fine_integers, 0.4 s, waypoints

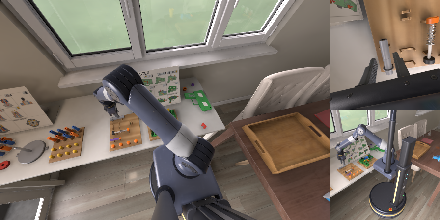R 474 385 828, 1 0 -100, -99 -13 -1, 36. Base. Head -13 58. Camera 8 140 1518, 52 -12 -85, -23 -97 0
47436,38485,82771,-23564,20737,-84,3634,0,0,0,-2284,10115

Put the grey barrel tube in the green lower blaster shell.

47516,38784,81281,-22196,22067,-129,3634,1,-9,1,-2284,10114
